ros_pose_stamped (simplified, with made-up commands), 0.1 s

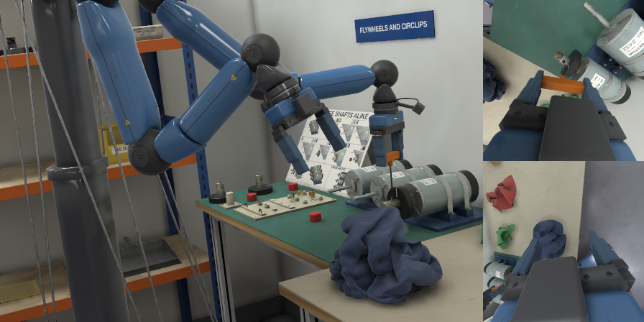R 507 -306 329, 43 -9 -90, -65 -72 -24, 94. L 652 226 206, 0 0 -100, 55 84 0, 75. Camera 595 -1547 562, -19 97 -18, 98 17 -11
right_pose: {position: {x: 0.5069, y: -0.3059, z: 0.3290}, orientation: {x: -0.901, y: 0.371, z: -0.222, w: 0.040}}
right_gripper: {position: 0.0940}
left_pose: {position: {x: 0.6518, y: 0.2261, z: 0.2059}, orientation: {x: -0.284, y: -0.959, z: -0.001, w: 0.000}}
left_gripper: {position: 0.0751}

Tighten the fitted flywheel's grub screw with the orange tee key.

right_pose: {position: {x: 0.5061, y: -0.3061, z: 0.3295}, orientation: {x: -0.901, y: 0.371, z: -0.222, w: 0.040}}
left_pose: {position: {x: 0.6500, y: 0.2268, z: 0.2036}, orientation: {x: -0.284, y: -0.959, z: -0.001, w: 0.000}}
left_gripper: {position: 0.0651}
